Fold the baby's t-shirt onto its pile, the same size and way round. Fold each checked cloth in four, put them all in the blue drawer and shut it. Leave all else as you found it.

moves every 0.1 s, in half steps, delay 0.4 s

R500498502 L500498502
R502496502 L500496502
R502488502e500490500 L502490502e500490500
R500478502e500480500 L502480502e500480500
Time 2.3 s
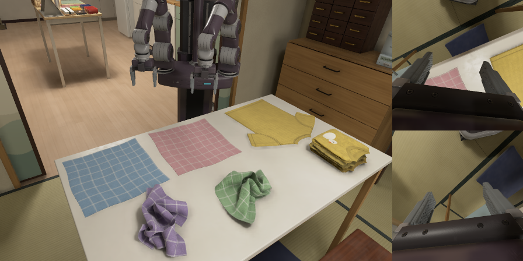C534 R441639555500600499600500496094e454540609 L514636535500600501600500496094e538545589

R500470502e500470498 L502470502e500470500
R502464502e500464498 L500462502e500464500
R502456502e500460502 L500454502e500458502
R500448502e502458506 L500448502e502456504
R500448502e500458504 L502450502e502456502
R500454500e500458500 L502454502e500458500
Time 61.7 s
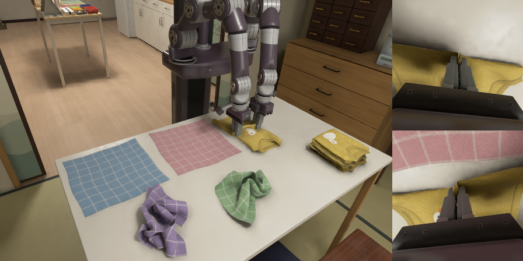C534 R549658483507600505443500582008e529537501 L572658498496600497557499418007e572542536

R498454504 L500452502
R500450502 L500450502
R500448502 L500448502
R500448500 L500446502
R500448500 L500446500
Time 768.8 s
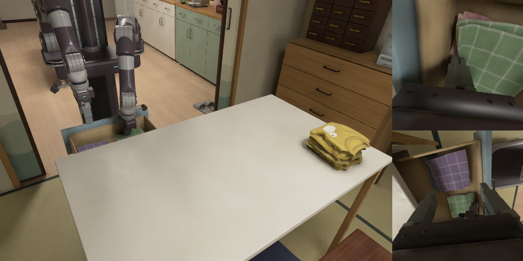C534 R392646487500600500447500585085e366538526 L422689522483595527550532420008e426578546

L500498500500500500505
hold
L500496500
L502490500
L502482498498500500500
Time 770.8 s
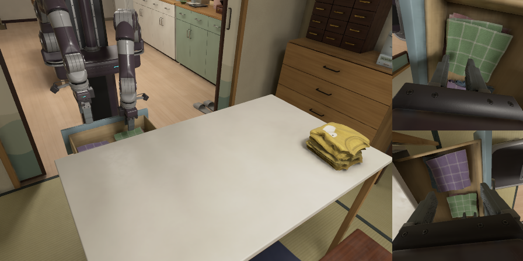C534 R392646487500600500447500585085e366538526 L428673515490598515552518416033e427562550

L504492498
hold
hold
R500502516498498498493 L502486504498500500503
R498506530496494498479 L508468508498500498512
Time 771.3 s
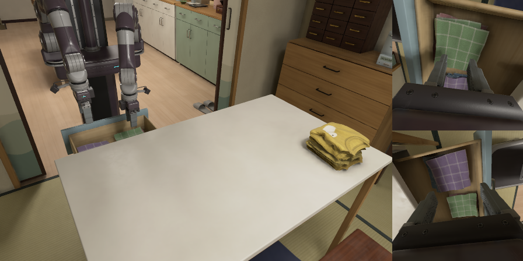C534 R392646487500600500447500585085e366538526 L431666511496600506552507415040e427557553

R498510548494488496500 L514450512498500498500
R497514562492486494486 L520438516496500498508
R499514566490484492500 L524434518
R499516564490484492487 L526440518498500498507
R499516560492486494500 L534448520498500498500
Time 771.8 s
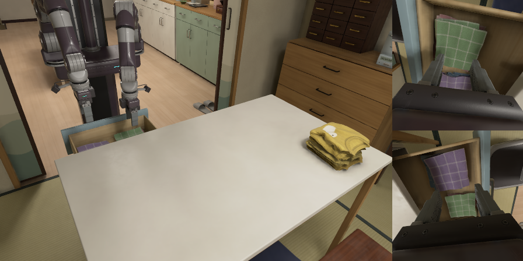C534 R392647489501600499445501584064e366537528 L432663512497600505552506415052e427554554

R501516556494486494486 L540454526498500498508
R501516556492486492500 L548458532
R501516558492486490488 L554458537498500498506
R503516554492486490500e494512534 L554462539e512482522
R504518548492486492496e474526548 L550468535500500498503e520474524
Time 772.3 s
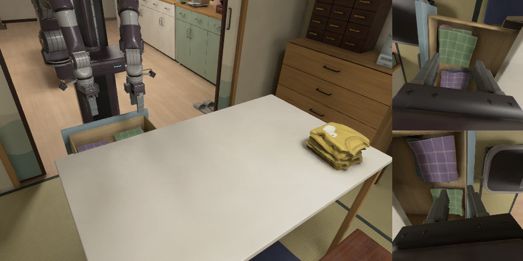C534 R392652506508599491435512575037e366534537 L439647516498600502552503415067e429542563

R504520540494488492500e463534552 L538476526e516478518
R506522532494492492500 L524484518500500498500e510490514
R506526522496494492500e466544538 L512492510e502498506
R506528514496496492495
R502528510494496494500
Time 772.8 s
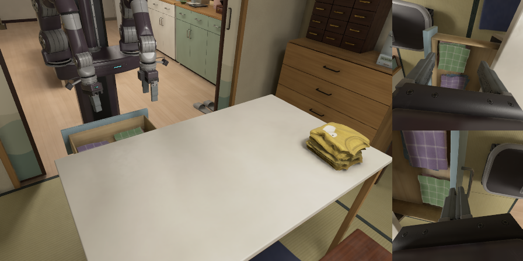C534 R393657520517597485427523564004e364536546 L453637525499600500552501415084e435533573

R502528510496496494500
R504528510498498494500
R502530508498498494500e520522486
R502530508496498494500e530520480
R502524506496498496500e524518486
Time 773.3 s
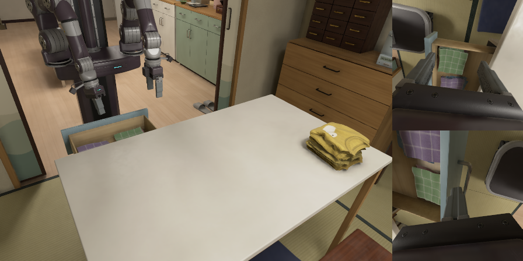C534 R395665525525595480425532558000e358546554 L457634527500600500552500415084e436532574

R500516504e514512492
hold
hold
hold
R502498498
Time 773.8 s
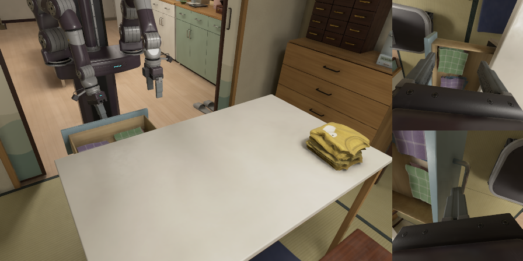C534 R396673527530593478425537555000e364553551 L457635527500600500552500415084e436531574

R504498494500500498500e506500494
R506498492498502498500e512500488 Le502500498
R508500490498502498500e510500490
R508500486498502498500e506504490
R510498482498502498500
